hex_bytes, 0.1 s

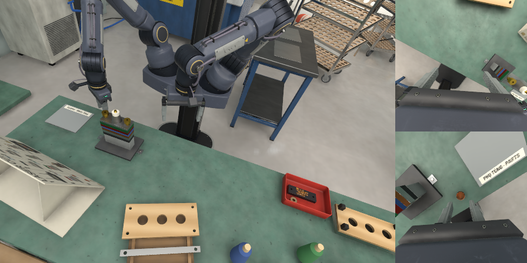R -305 699 731, 0 100 0, -65 0 76, 40. L 29 545 570, 0 100 0, -99 0 -15, 110. Base. Camera 1576, 11 73 68, 99 -16 0

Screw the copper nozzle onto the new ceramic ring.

7FF7F1872800800800A3C800800800800800800011800800800
